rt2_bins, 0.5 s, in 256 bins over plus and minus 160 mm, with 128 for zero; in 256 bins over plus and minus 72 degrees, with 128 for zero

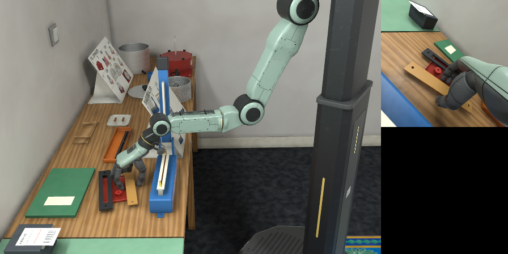R 498 505 22, 3 3 -100, 67 74 4, 47, tips 19 23 148, 31 89 150, 9 90 150, -13 49 80. Base. Camera -492 1414 941, 54 -71 -46, -81 -59 -4

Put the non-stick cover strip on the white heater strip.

0 128 128 128 128 128 128 217 128 131 128 127 122 128 128 120 128 128 128 128 128 128 128
